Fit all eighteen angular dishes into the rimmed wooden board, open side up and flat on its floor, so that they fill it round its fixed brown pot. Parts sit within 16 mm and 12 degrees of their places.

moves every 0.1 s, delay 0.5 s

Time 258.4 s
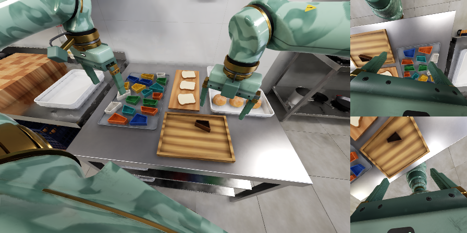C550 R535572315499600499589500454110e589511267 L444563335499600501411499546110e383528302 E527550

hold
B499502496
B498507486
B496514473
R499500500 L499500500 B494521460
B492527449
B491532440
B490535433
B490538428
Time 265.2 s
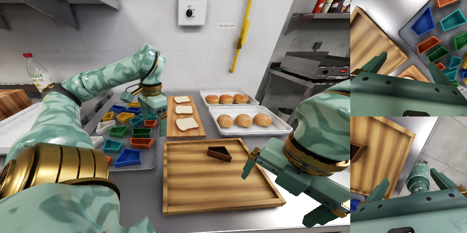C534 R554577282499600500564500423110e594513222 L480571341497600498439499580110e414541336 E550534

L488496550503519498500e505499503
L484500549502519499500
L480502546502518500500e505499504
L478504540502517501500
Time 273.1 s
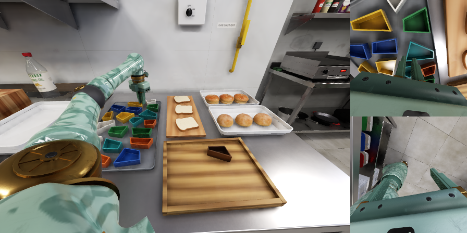C534 R599557203499600500564500423110e594518132 L451589410499600500586501448015e427546343 E550534

hold
hold
L499505500
L499511499
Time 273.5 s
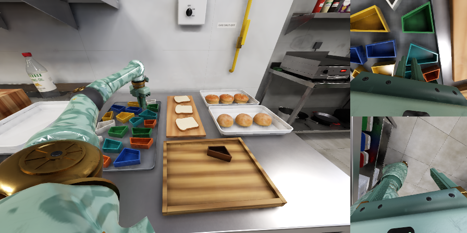C534 R599557203499600500564500423110e594518132 L451593410500600500586500448015e426547343 E550534

L498516499500501501500
L498518499
L499516500
L500512500
L500508499
L500504499
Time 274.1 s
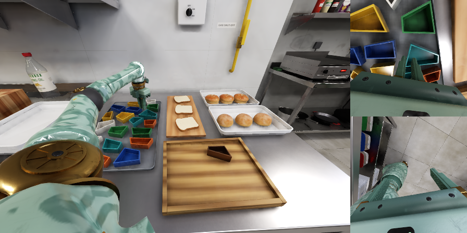C534 R599557203499600500564500423110e594518132 L451596410500600500585500448015e426548342 E550534

hold
L499500500500500500485
hold
L500499500
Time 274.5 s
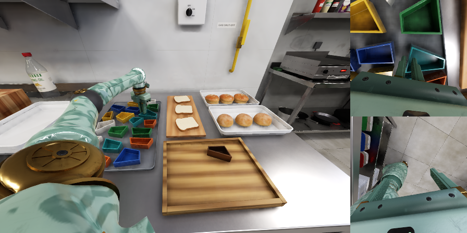C534 R599557203499600500564500423110e594518132 L451602410499600500585500448015e426549342 E550534

hold
L500498500
L500493500
L500485499
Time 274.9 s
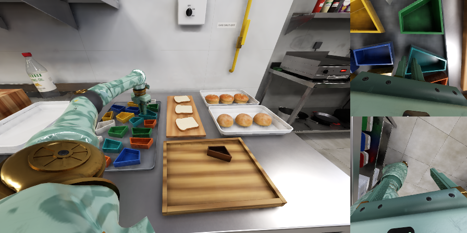C534 R599557203499600500564500423110e594518132 L451603410499600500585500448004e426549342 E550534

L503472495500499500500
L508461490
R500500499 L518457478500498500500
L529459466500496500500
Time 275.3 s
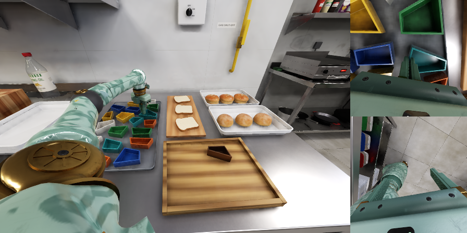C534 R599557203499600500564500423110e594518132 L451602410499600500585501447004e426549342 E550534

L538469457499495500500
L543482451498495499500
L545493448498495499500
L545498448498495499500
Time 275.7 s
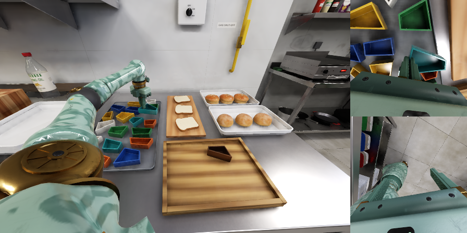C534 R599557203499600500564500423110e594518132 L455587405499600501586501449004e423546341 E550534

L545499448498495499500
L545500448499495500500
L545500448499495500500
L546500448499495499500e527500512
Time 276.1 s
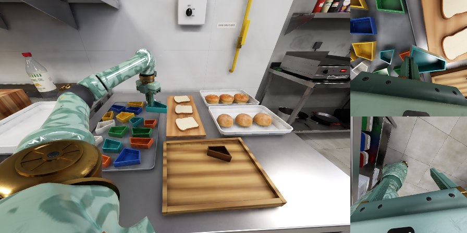C534 R599557203499600500564500423110e594518132 L473578386499600501590501456004e420544340 E550534

L545500448498495499500
L545499448499495500500
L545499447499495500500
L545499448499495499500
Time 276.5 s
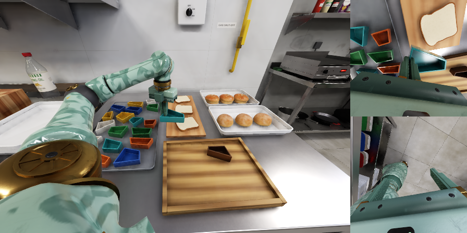C534 R599557203499600500564500423110e594518132 L492578364499600501593501463004e426545343 E550534

L542500451499496499500
L537500456499496500500
L528499468
L517499480499498499500
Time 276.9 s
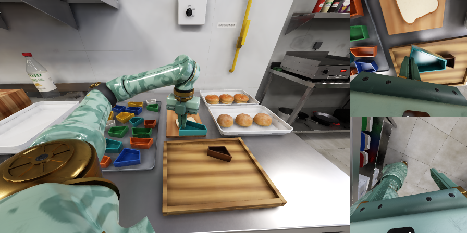C534 R599557203499600500564500423110e594518132 L512579342499600501595501470004e443544348 E550534

L507499490
L502500496
hold
hold
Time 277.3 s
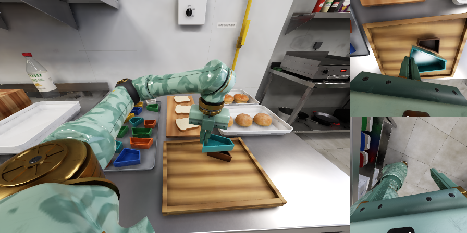C534 R599557203499600500564500423110e594518132 L528579324499600501597501475004e463542350 E550534

hold
hold
hold
hold
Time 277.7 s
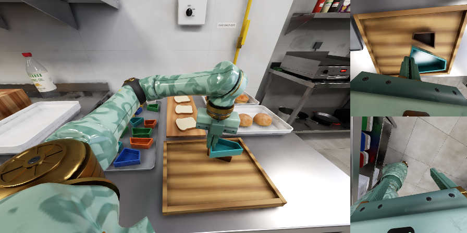C534 R599557203499600500564500423110e594518132 L530579321500600500597500476004e466542350 E550534

hold
hold
hold
L499499499
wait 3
L500503500500500499500
L501508500
L501515500500500498500
L501520499
L500518499
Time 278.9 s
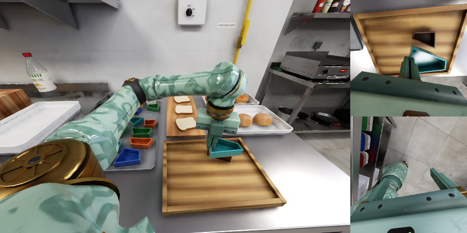C534 R599557203499600500564500423110e594518132 L530579321500600500597500476004e466542350 E550534

L500511500
L499505500
hold
hold
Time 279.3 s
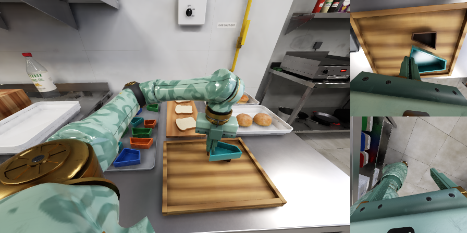C534 R599557203499600500564500423110e594518132 L530585321502600500597498476004e465547350 E550534

hold
hold
hold
L500499500
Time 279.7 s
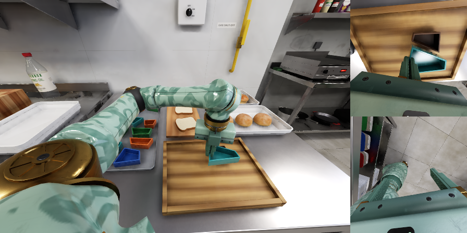C534 R599557203499600500564500423110e594518132 L530589321502600500597498476004e464549350 E550534

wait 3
L499501499
L499503499500501500500
L499504499
L499505499
L499505499
L499504500
L500504500
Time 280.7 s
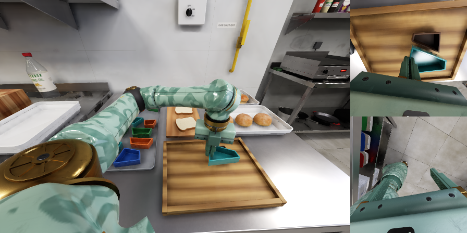C534 R599557203499600500564500423110e594518132 L530589321502600500597498476004e464550350 E550534

L500505500
L500505500
L501504501
L502503501
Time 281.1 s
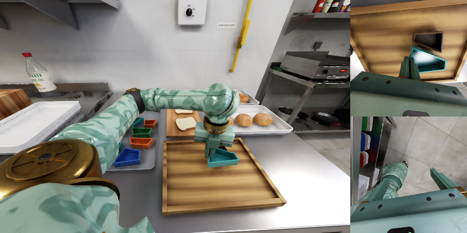C534 R599557203499600500564500423110e594518132 L530592321501600500597499476004e464551349 E550534

L501504500
L500504500
L500504500
L500504500
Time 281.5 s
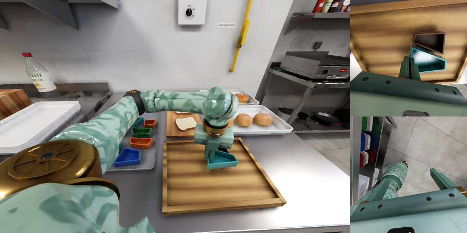C534 R599557203499600500564500423110e594518132 L530594321501600500597499476004e464553349 E550534

L500505499
L500505499
L499504500
L499504500
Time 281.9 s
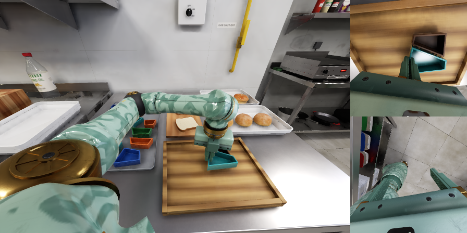C534 R599557203499600500564500423110e594518132 L531596322501600500597499476004e464554349 E550534

L500504500
L500502500
hold
hold
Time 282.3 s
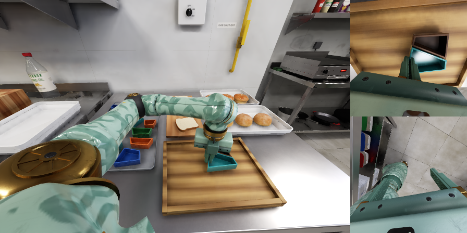C534 R599557203499600500564500423110e594518132 L531599321501600500597499476004e464556349 E550534

L500501500500500500510
L500501500500500500508
hold
hold
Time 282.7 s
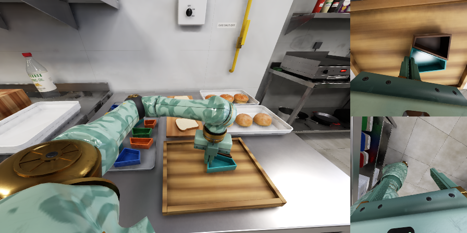C534 R599557203499600500564500423110e594518132 L531600322502600500597499476004e464557349 E550534

L499496499
L499490499
L496483505501498500500
L491477515502496499500
L482480527504492499504e475489502
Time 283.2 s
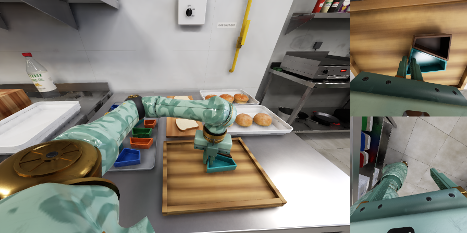C534 R599557203499600500564500423110e594518132 L531600322501600500597499476012e464557349 E550534

L473489541506488499500
L467496551507485500500
L464498556508483500500
L463499557509483501500
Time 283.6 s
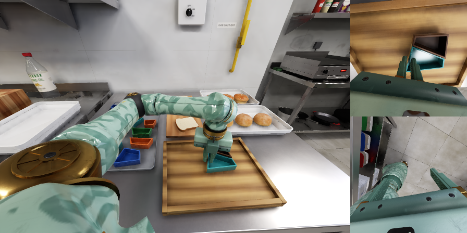C534 R599557203499600500564500423110e594518132 L529595323502600501597499477012e461552350 E550534

L462499558509483501500
L462499558509484502500
L462500558509484502500
L462500558509486502500
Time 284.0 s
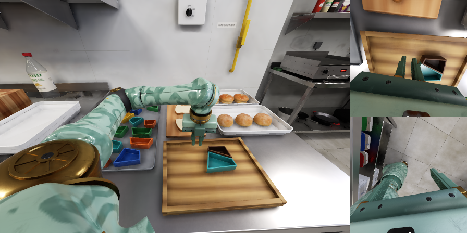C534 R599557203499600500564500423110e594518132 L518591342502599510600498496016e444550348 E550534

L461499558510489503500
L462498558510493504500
L462499558509497503500
L463499558509500503500
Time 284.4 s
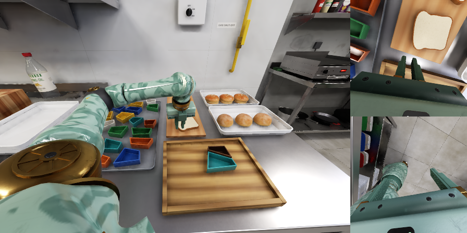C534 R599557203499600500564500423110e594518132 L501590367496597522598499521016e431548345 E550534

L462499558509500504500
L463498558510500503500
L463498558510501503500
L463497558510501503500
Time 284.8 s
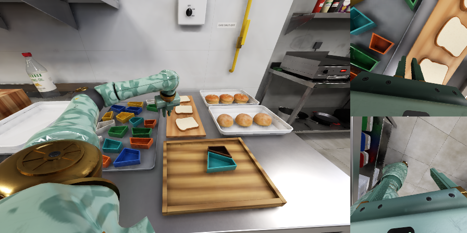C534 R599557203499600500564500423110e594518132 L484590393488594533594500535016e426547342 E550534

L463498558510500504500
L467499552509500503500
L474500542508500503500
L482503528
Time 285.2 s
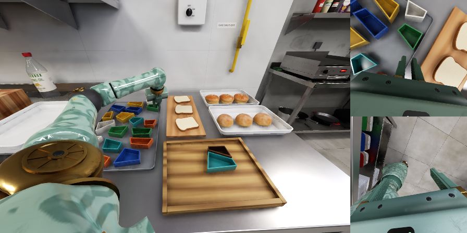C534 R599557203499600500564500423110e594518132 L468590418484588544594500535016e426548343 E550534

L491508514504501501500
L497507506
hold
L501501500
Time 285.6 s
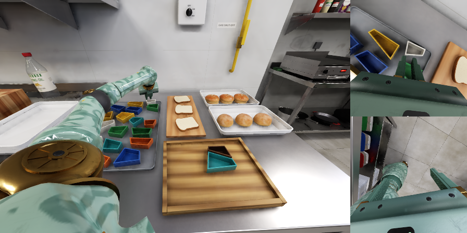C534 R599557203499600500564500423110e594518132 L452589441480582553594500535016e435551346 E550534

Le499497500
hold
hold
hold
